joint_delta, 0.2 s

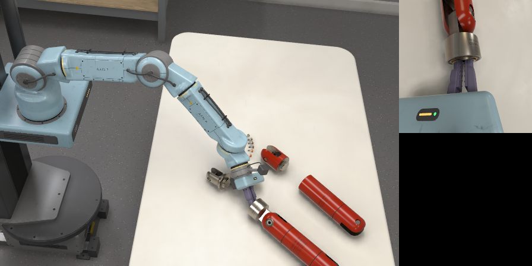R joints 3 74 -26 58 -69 31 -111, 792 -305 35, 42 -75 -51, -60 -65 47, 6. Torso joints 444. Base. Camera 626 -1206 1317, -1 67 -74, 99 8 6

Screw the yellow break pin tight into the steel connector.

R498504495496496509487502 B500500500
